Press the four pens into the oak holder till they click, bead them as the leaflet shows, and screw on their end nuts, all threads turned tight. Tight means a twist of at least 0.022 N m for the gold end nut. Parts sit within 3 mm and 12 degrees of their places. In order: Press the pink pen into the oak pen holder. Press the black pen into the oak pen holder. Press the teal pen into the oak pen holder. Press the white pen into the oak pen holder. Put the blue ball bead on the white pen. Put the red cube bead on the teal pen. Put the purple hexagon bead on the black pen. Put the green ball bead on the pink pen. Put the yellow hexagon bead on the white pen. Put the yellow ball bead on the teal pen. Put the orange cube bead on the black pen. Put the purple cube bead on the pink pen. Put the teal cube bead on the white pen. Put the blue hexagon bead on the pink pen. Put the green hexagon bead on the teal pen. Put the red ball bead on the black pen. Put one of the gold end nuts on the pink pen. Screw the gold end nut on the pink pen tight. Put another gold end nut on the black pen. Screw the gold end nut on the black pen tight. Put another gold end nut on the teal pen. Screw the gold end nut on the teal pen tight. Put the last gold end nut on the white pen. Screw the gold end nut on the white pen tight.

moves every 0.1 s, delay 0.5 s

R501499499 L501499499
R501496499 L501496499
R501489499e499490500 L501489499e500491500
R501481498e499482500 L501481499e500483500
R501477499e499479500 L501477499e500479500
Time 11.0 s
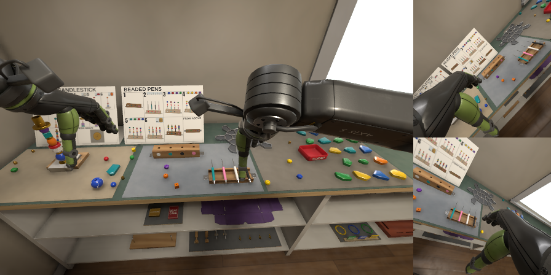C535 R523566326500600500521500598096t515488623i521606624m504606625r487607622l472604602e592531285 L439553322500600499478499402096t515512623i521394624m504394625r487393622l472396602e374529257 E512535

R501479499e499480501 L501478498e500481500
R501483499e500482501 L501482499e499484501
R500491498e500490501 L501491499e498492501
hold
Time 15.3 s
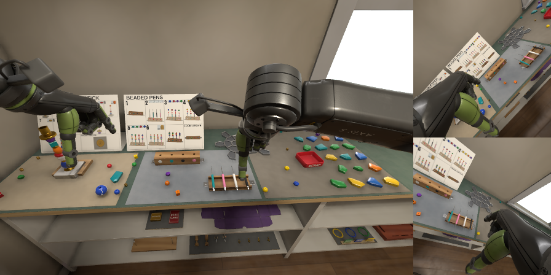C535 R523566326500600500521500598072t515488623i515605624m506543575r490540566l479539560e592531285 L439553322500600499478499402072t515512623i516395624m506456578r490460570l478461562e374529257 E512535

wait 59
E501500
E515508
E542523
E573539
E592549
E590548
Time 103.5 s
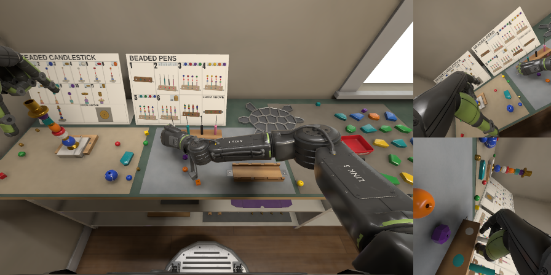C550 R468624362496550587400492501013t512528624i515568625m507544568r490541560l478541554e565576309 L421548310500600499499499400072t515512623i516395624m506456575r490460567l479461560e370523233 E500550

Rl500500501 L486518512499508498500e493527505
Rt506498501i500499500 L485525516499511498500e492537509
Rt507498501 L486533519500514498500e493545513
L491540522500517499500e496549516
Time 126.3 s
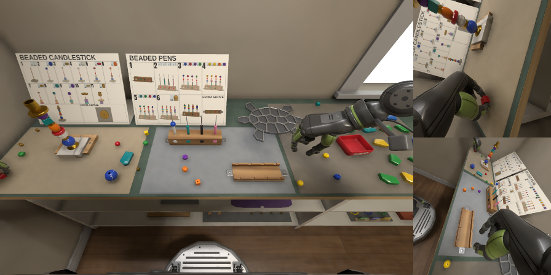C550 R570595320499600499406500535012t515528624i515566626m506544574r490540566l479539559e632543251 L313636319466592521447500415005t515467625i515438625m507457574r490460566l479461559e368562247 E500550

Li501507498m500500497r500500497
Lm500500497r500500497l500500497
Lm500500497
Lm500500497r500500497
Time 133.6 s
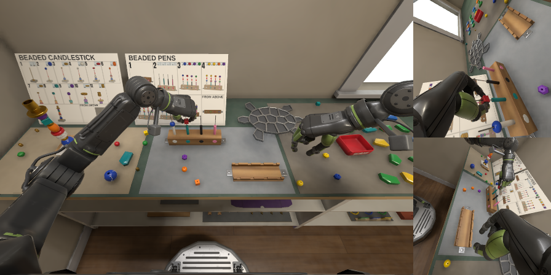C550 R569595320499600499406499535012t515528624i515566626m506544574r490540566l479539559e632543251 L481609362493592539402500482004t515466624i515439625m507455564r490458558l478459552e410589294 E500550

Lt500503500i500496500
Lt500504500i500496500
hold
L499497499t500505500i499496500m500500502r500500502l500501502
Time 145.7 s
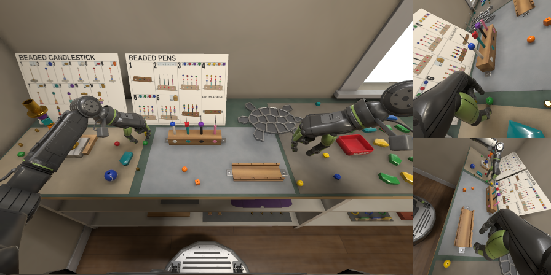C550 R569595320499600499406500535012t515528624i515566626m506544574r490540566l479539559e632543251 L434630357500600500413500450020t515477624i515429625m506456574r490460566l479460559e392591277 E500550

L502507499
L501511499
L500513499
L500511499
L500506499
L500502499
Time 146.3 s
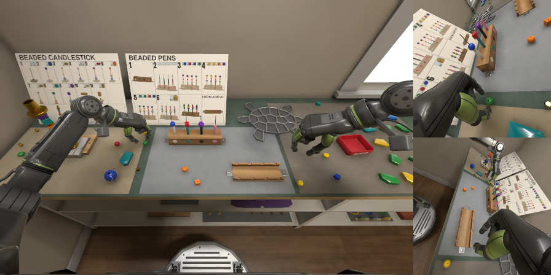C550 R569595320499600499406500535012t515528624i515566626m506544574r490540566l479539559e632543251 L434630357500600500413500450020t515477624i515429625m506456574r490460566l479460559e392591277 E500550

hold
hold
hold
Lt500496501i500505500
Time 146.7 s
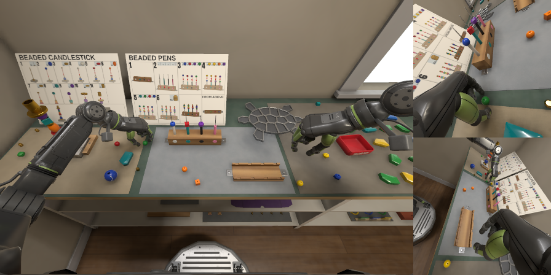C550 R569595320499600499406500535012t515528624i515566626m506544574r490540566l479539559e632543251 L435635357500600500413500450020t515477624i515429625m506456574r490460566l479460559e393593277 E500550

hold
Lt500496500i500506500
Lt500494500i500506500
Lt500494500i500506500
Li501506500
Lt500499500i500502500
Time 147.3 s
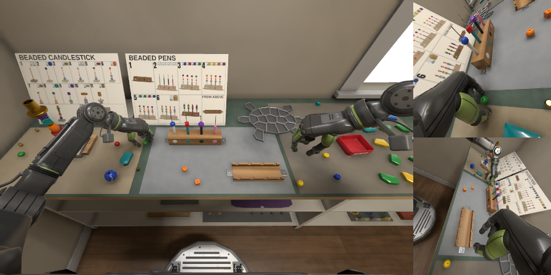C550 R569595320499600499406500535012t515528624i515566626m506544574r490540566l479539559e632543251 L435636357500600500413500450019t515477624i515430626m506456574r490460566l479460559e393593276 E500550

Lt500495498i501506498m500500499r500500499
Lt500492497i501508497m500500497r500500497l500500497
hold
Lt501491498i501508498m500500497r500500497
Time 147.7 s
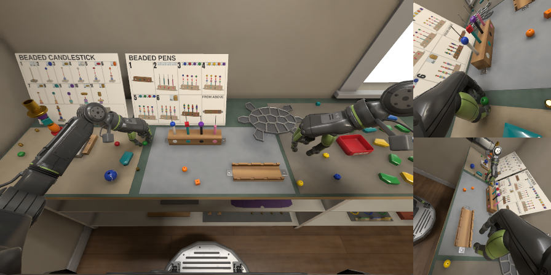C550 R569595320499600499406500535012t515528624i515566626m506544574r490540566l479539559e632543251 L435636357500600500413500450009t515471625i515437626m506456574r490460566l479460559e393593276 E500550

Lm500500497r500500497l501500498
Lm500500497l501499498
Lt501492498m500500497r500500497l500499498
hold
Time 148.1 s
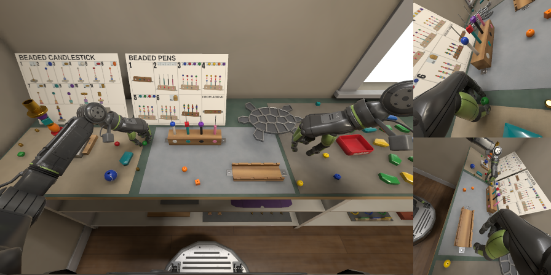C550 R569595320499600499406500535012t515528624i515566626m506544574r490540566l479539559e632543251 L435636357500600500413500450008t515470624i516439626m506456573r490460565l479460559e393593276 E500550

L499493499i501509497m500500497r500499497l500500498
L499482499
L504469497
L513460493500501500500
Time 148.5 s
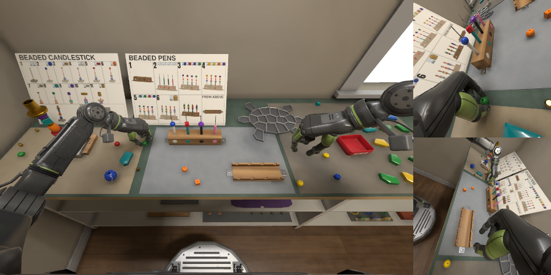C550 R569595320499600499406500535012t515528624i515566626m506544574r490540566l479539559e632543251 L435636357500600500413500450007t515469624i515438626m506456569r490460561l479460555e393593276 E500550

L525461489500502500500i501508498m500500498r499499499l500499499
L537470484500503500500
L545478481500503500500
L547481481500503500500
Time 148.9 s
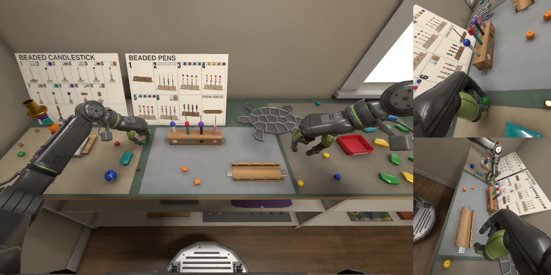C550 R569595320499600499406500535012t515528624i515566626m506544574r490540566l479539559e632543251 L435633357500600500413500450007t515469624i515439625m506456566r490459558l479460553e393592277 E500550

L547481484500503499500
L548481489500504499500
L549481496500504500500
L549481504500503500500
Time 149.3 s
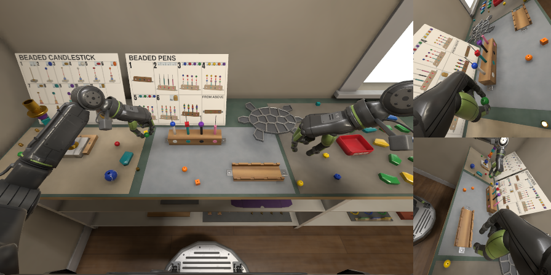C550 R569595320499600499406500535012t515528624i515566626m506544574r490540566l479539559e632543251 L445617353500600500412500453007t515469624i515439626m506455564r490458557l478459552e392589279 E500550

L547481512500503500500
L546481517500504499500
L545481521500503499500
L543481523500503500500
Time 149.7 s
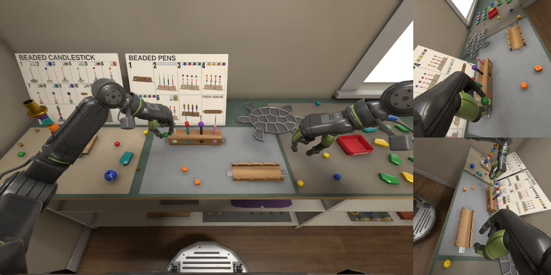C550 R569595320499600499406500535012t515528624i515566626m506544574r490540566l479539559e632543251 L466609346500600500410501457007t515469624i515439626m506456564r490458557l478459552e399590286 E500550

L540485521501503500500
L535492518501502499500
L524499513501502499500
L509505505
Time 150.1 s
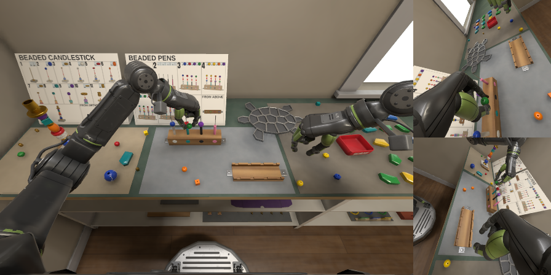C550 R569595320499600499406500535012t515528624i515566626m506544574r490540566l479539559e632543251 L488601351500600500407500462007t515469624i515439626m506456564r490458557l478459552e416586299 E500550

L500506500
hold
hold
hold
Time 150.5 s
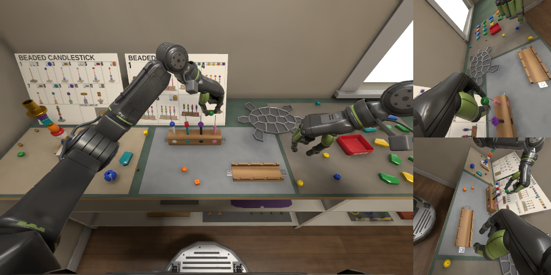C550 R569595320499600499406499535012t515528624i515566626m506544574r490540566l479539559e631543251 L506596361500600499406500466007t515469624i515439626m506456564r490458557l478459552e433577308 E500550

L499501499
L499504499
L498507499
L498510499
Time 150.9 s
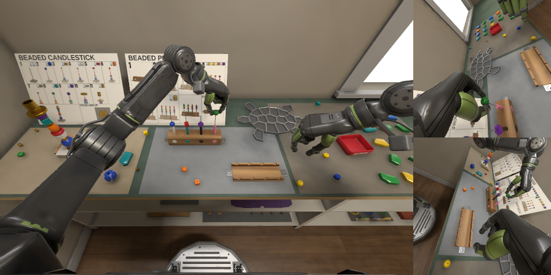C550 R569595320499600499406500535012t515528624i515566626m506544574r490540566l479539559e632543251 L509598362501600500406501467007t515469624i515439626m506456564r490458557l478459552e436578308 E500550

L499515499
L499519500
L499520500
L499519499
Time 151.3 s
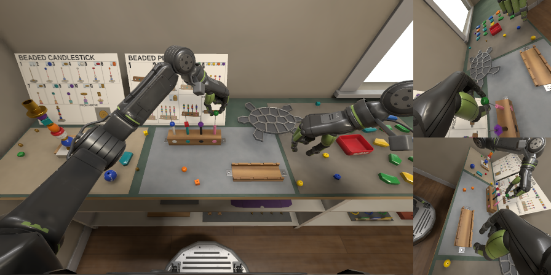C550 R569595320499600499406499535012t515528624i515566626m506544574r490540566l479539559e631543251 L509599362501600500406501467007t515469624i515439626m506456564r490458557l478459552e436578308 E500550

L499514499
L499508499
L499502499
L499500499
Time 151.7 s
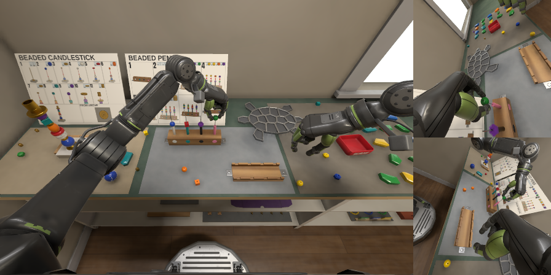C550 R569595320499600499406499535012t515528624i515566626m506544574r490540566l479539559e632543251 L509605362501600500406501467007t515470624i515439626m506456564r490458557l478459552e435582307 E500550

hold
hold
hold
hold
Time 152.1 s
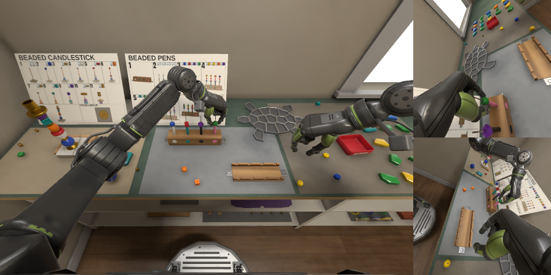C550 R569595320499600499406499535012t515528624i515566626m506544574r490540566l479539559e632543251 L509612362501600500406501467007t515470624i515439626m506456564r490458557l478459552e435585305 E500550

L498499499
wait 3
L499499499500498500500t500496499i500504499
L499499499500497500500t501500500i500501500
Lt500502500i500498500
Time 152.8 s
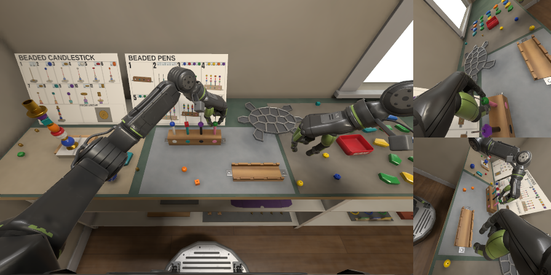C550 R569595320499600499406499535012t515528624i515566626m506544574r490540566l479539559e631543251 L508612362501600500406501467007t515470624i515439626m506456564r490458557l478459552e435585305 E500550

Lt500504500i500496500
Lt500507500i500492500m500500502r500500502l500500502
Lt499506500m500502504l501502503
R500499499t500497500i500503500 Lt500502500m500501507r500501506l501502503
R506502502t500496500i500504500 L499490498500501500500i500499500r500500504l500501502
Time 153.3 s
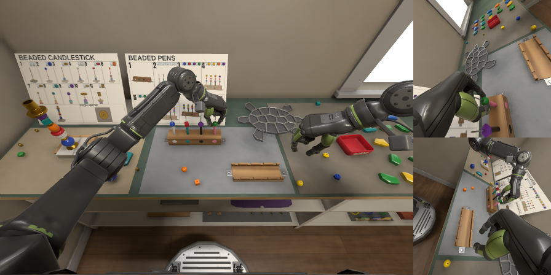C550 R569595320499600499406499535012t515528624i515566626m506544574r490540566l479539559e631543251 L508612362501600500406501465008t516470624i515438626m506456564r490458557l478459552e435585305 E500550

R515506506500499500500t500496500 L499478498500502500500t500499500m500499505r500500504l500500502
R526512511500498500500 L494465496i500501499m500500502r500500502l500500502
R536516515 L486459491500501500500m500500502r500500502e487482506
R540518517501498499500 L472468484m500500502r500500502l500500502
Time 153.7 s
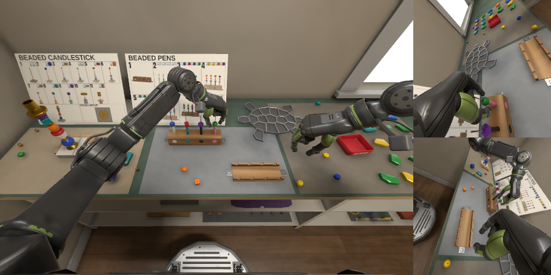C550 R569595320499600499406499535012t515528624i515566626m506544574r490540566l479539559e632543251 L508612362501600500407501464018t516476625i515431626m506456566r490458559l478459553e435585305 E500550

R540518517501497499500 L460483478500500500500
R539517517 L453494475r500501501l501500502
R540517517500498499500e495499518 L452498474r500501501
R541518517500497499500e493500522 L452500473
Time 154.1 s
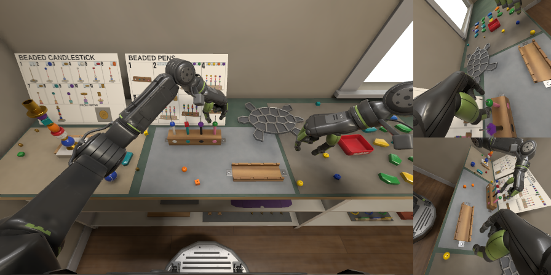C550 R576598323499600499406499533018t515524624i515570626m506544574r490540566l479539559e632544251 L508604362501600500406500466018t515476625i515430626m506457572r490459563l478460556e434582307 E500550

R541519518e491503526 L453500474
R539520517501498499500e490509529 L453501474499500501500
R536521515501498499500 L453500473
R525522510 L452500473
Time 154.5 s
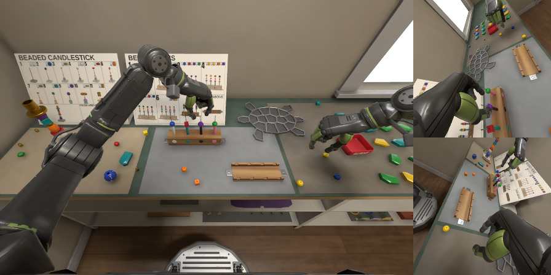C550 R594607331499600500405499531018t515524624i515570626m506544574r490540566l479539559e631545255 L492595354501600501406501466017t515476625i515431625m506457574r490459565l478460558e419581303 E500550

R511521504 L452499474
R503516501 L452500474
R500510499e498509502 L452500474
R500504499e499507500 L454499475
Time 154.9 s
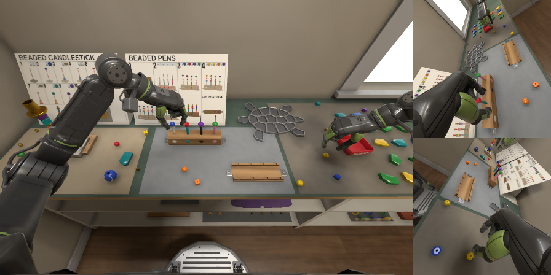C550 R613616339499600500404499527018t515524624i515570626m506544574r490540566l479539559e627547266 L472595342500600501406500466017t515476625i515431625m506457574r490460566l479460559e402584292 E500550

R500501499 L457499476
L467500481
L478500487
R500499500500499500500 L489499494
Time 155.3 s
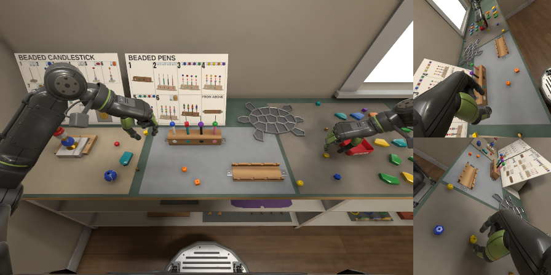C550 R620625342500600500403500526018t515524624i515570626m506544574r490540566l479539559e624552273 L451595331500600501406500466017t515476625i515431625m506457574r490460566l479460559e386582276 E500550

L496499498
hold
hold
hold
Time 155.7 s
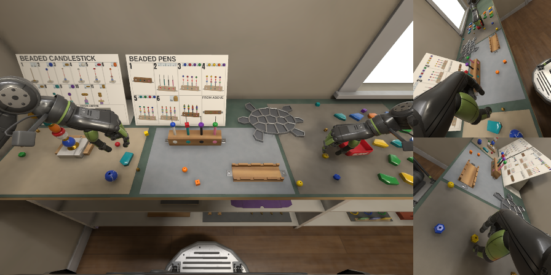C550 R620628342500600500403500526018t515524624i515570626m506544574r490540566l479539559e624555273 L433595322500600501406500466017t515476625i515431625m506457574r490460566l479460559e374576258 E500550

hold
R499498498
R499497498
hold
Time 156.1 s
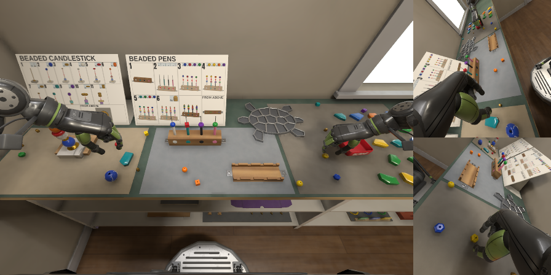C550 R620628342500600500403500525018t515524624i515570626m506544574r490540566l479539559e623555274 L430595320500600500406500466017t515476625i515431625m506457574r490460566l479460559e372574255 E500550

hold
hold
R499500500
R498502500
R497503500
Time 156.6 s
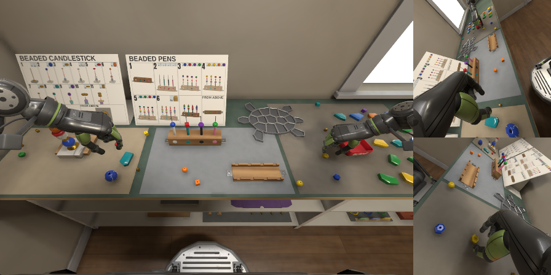C550 R620627342500600500403500525018t515524624i515570626m506544574r490540566l479539559e624554273 L430595320500600500406500466017t515476625i515431625m506457574r490460566l479460559e372574255 E500550

R496503500
R497504500
R499504499
R500504499
R499504499
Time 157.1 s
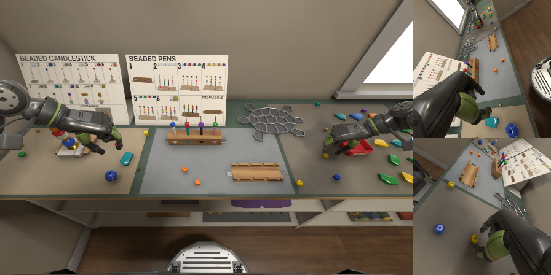C550 R619628342500600500403500525018t515524624i515570626m506544574r490540566l479539559e624555273 L430595320500600500406500466017t515476625i515431625m506457574r490460566l479460559e372574255 E500550

R499505499
R500505499
R500504499
R500504499
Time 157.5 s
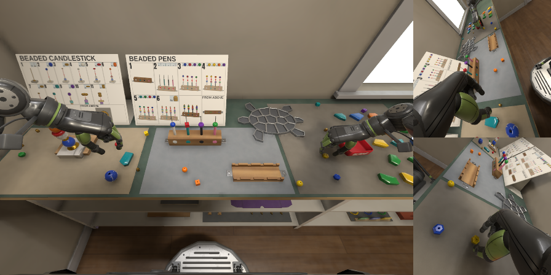C550 R619630343500600500403500525018t515524624i515570626m506544574r490540566l479539559e623556274 L430595320500600500406500466017t515476625i515431625m506457574r490460566l479460559e372574255 E500550

R500504499
R499504499
R499504499
R500499499
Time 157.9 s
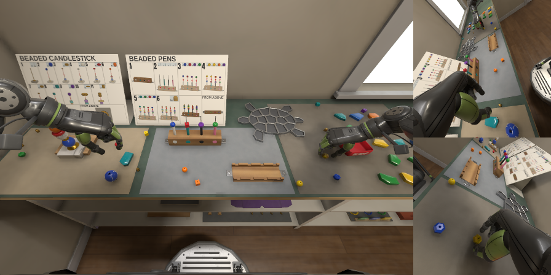C550 R619633343500600500403500525018t515524624i515570626m506544574r490540566l479539559e623557275 L430595320500600500406500466017t515476625i515431625m506457574r490460566l479460559e372574255 E500550

hold
hold
hold
Ri499501500
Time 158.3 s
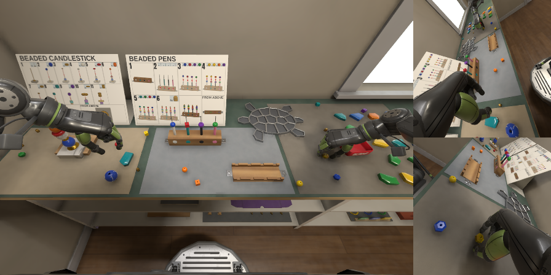C550 R619635343500600500403500525018t515524624i515569625m506544574r490540566l479539559e622558275 L430595320500600500406500466017t515476625i515431625m506457574r490460566l479460559e372574255 E500550

hold
Rt500506500i499495500
Ri500495500
Ri500495500
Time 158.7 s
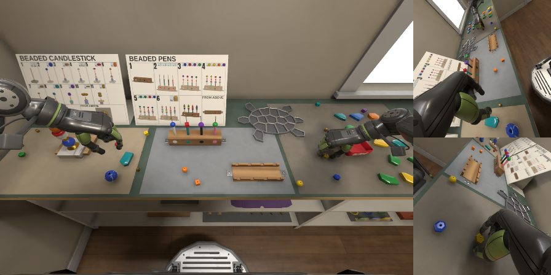C550 R619635343500600500403500525018t515523624i515569625m506544574r490540566l479539559e622558275 L430595320500600500406500466017t515476625i515431625m506457574r490460566l479460559e372574255 E500550

Rt500505500i501494500
R500499499t500504500i501494500
Rt500504500i501494500
Rt500501499i500497499
Rt500505498i500494498m500500499r500500499l500500499
Rt501508497i501492497m500500497r500500497l500500497
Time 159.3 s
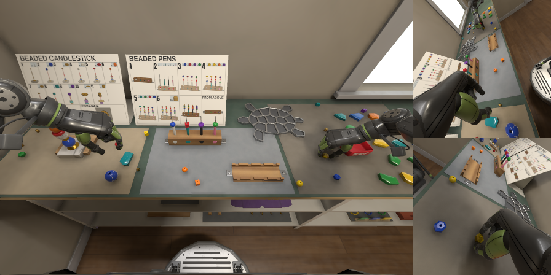C550 R619635343500600500403500525011t515529624i515566626m506544574r490540566l479539559e622558275 L430595320500600500406500466017t515476625i515431625m506457574r490460566l479460559e372574255 E500550

Rt501508498l501500497
Rm500500497r500500497
Rm500500497r500500497l501501497
Rm500500497
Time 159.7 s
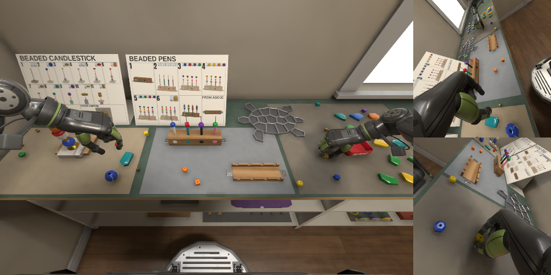C550 R619635343500600500403500525007t515531625i515562626m506544574r490540566l479539559e622558275 L430595320500600500406500466017t515476625i515431625m506457574r490460566l479460559e372574255 E500550

R499497499m500500497r500500497
R499487499m500500497l500501498
R498475500
R490465501m500500497r500501498
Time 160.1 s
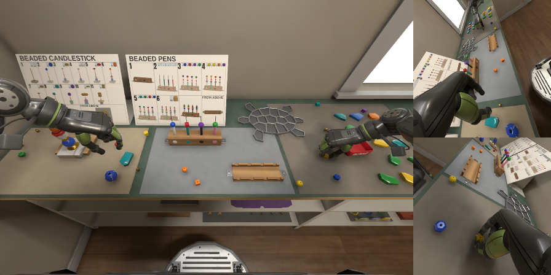C550 R619635343500600500403500525006t515531624i516562625m506544571r490540562l479539556e622558275 L430595320500600500406500466017t515476625i515431625m506457574r490460566l479460559e372574255 E500550

R478460502
R464467504
R453479506e501488500
R448485507500499500500m500500499r499501499l500501499e498490505
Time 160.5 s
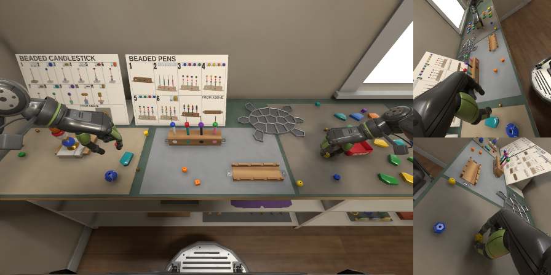C550 R618631342500600500403500525006t515531624i516562625m506544567r490540559l479540553e623557274 L430595320500600500406500466017t515476625i515431625m506457574r490460566l479460559e372574255 E500550

R447486507e495493508
R448487506e494493510
R449487506500499500500e492493513
R448487506e489491517
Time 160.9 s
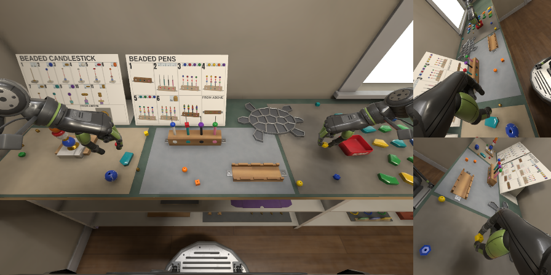C550 R607617344500600500403500525006t515531624i516562625m506544565r491541558l479541553e625551270 L430595320500600500406500466017t515476625i515431625m506457574r490460566l479460559e372574256 E500550

R448487507
R449486507501499501500
R449486506
R449487506e479490525
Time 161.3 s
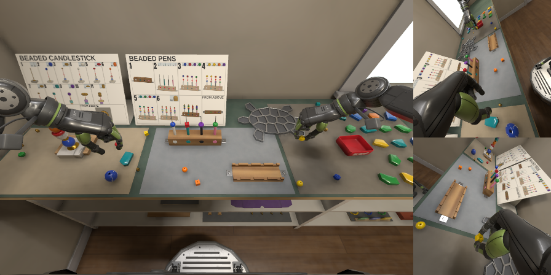C550 R584611348501600500403501524006t515531624i516562625m506544564r490542557l479542552e624547273 L431595320500600500406500466017t515476625i515431625m506457574r490460566l479460559e372574255 E500550

R449487507500499500500e476488525
R449487507e474491525
R449487506e472491524
R449486506e470490523
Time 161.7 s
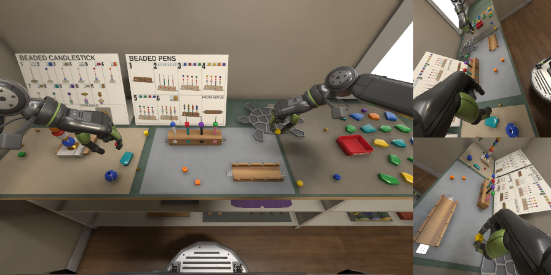C550 R561606351500600500403500523006t515531624i516562625m506544564r490542557l479542552e618543282 L431595320500600500406500466017t515476625i515431625m506457574r490460566l479460559e373574255 E500550

R449487506500499500500e466491523
R449487507e464491521
R449489507501499501500e462493520
R449490506e461496518
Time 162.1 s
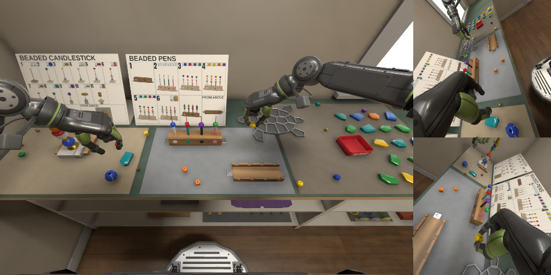C550 R538601354501600500402501522006t515531624i516562625m506544564r490542557l479542552e608539292 L431595320500600500406500466017t515476625i515431625m506457574r490460566l479460559e373574255 E500550

R449491506e457497517
R449493507500499500500e453499515
R449493507e452501512
R448495506e449504510
